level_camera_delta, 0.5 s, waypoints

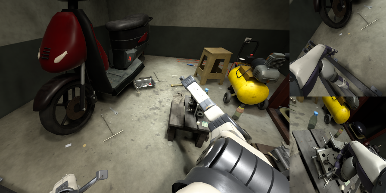R 373 548 691, 7 100 5, 94 -9 33, 1, tips 18 34 106, 19 56 108, 6 44 65, -10 42 58, -22 42 52. L -238 540 144, 0 100 0, 69 0 -72, 96, tips 15 12 123, 21 -106 124, 4 -106 125, -13 -107 122, -28 -104 102. Base. Camera 886, 0 59 81, 100 0 0

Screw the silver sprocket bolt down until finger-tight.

R501499503493403495505t500496500i500503500m500500499r500500499l500500499 L500500500 B500500500
